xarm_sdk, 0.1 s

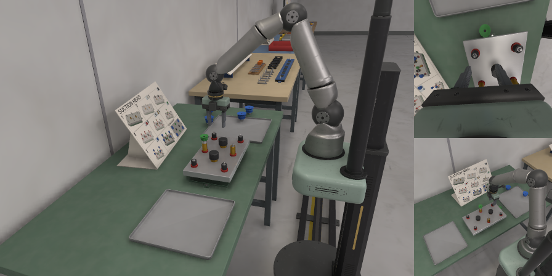R 491 12 147, 1 0 -100, -100 4 0, 54. Base. Camera 60 1218 700, 33 -84 -44, -94 -35 -5
arm.set_servo_cartesian([490.8, 12.2, 147.3, -179.7, 0.2, -92.4])
arm.set_gripper_position(420)
base.move(0.0, 0.0, 0.0)

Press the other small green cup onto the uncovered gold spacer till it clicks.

arm.set_servo_cartesian([481.6, -31.3, 127.2, -179.8, 0.0, -91.0])
base.move(0.0, 0.2, 0.0)
